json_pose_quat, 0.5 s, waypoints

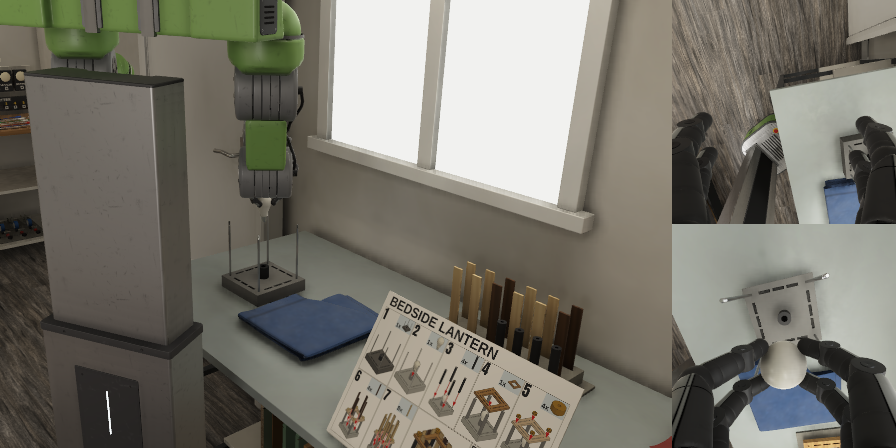R 542 28 268, 0 0 -100, 78 -62 0, 25, tips 19 -21 146, 18 20 146, -18 21 146, -18 -21 146. L 469 422 339, 0 -1 -100, 75 -66 0, 126, tips 18 74 147, 18 -74 147, -18 -74 147, -18 74 147. Base. Camera -1012 -714 826, 89 30 -34, 34 -94 4
{"right": {"position": [0.542, 0.028, 0.268], "rotation": [0.000, 0.900, 0.436, 0.000], "gripper": 0.025, "thumb": [0.019, -0.021, 0.146], "index": [0.018, 0.020, 0.146], "middle": [-0.018, 0.021, 0.146], "ring": [-0.018, -0.021, 0.146]}, "left": {"position": [0.469, 0.422, 0.339], "rotation": [0.003, 0.911, 0.413, -0.002], "gripper": 0.126, "thumb": [0.018, 0.074, 0.147], "index": [0.018, -0.074, 0.147], "middle": [-0.018, -0.074, 0.147], "ring": [-0.018, 0.074, 0.147]}, "base": [0.000, 0.000, 0.000]}

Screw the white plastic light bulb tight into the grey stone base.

{"right": {"position": [0.545, 0.030, 0.178], "gripper": 0.011, "thumb": [0.018, -0.013, 0.143], "index": [0.019, 0.007, 0.141], "middle": [-0.017, 0.007, 0.142], "ring": [-0.017, -0.006, 0.141]}, "left": {"position": [0.470, 0.422, 0.339]}}
